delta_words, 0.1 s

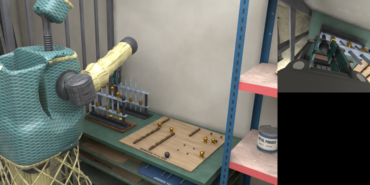R -175 694 2239, 0 100 0, 79 0 -61, 35. Base. Camera 915, 0 33 94, 100 0 0

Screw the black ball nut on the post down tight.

R right 0 ccw 26 B500500500
